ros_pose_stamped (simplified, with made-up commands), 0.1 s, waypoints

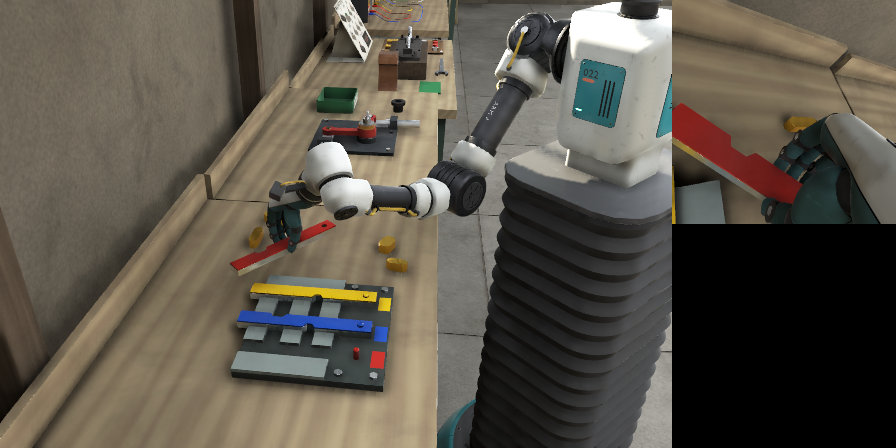R 544 -335 75, 6 0 -100, 10 -100 0, 24, tips 17 28 124, 21 67 126, 3 66 125, -12 66 121, -27 63 109. Base. Camera 1086 571 723, -51 -70 -50, -80 60 -1
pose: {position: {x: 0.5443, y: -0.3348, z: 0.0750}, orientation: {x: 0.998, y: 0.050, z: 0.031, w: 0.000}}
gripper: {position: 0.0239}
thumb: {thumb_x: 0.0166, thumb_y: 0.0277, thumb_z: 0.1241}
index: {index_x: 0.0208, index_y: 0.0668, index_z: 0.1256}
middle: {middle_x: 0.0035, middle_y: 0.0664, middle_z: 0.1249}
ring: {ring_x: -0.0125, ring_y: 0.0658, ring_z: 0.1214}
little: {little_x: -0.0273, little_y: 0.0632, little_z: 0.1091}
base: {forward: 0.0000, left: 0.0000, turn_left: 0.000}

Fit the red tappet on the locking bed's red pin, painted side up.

pose: {position: {x: 0.5903, y: -0.2947, z: 0.0768}, orientation: {x: 0.996, y: -0.085, z: 0.031, w: 0.006}}
gripper: {position: 0.0091}
thumb: {thumb_x: 0.0192, thumb_y: 0.0617, thumb_z: 0.1098}
index: {index_x: 0.0201, index_y: 0.0457, index_z: 0.1184}
middle: {middle_x: 0.0041, middle_y: 0.0564, middle_z: 0.1211}
ring: {ring_x: -0.0117, ring_y: 0.0615, ring_z: 0.1196}
base: {forward: 0.0000, left: -0.0002, turn_left: 0.000}
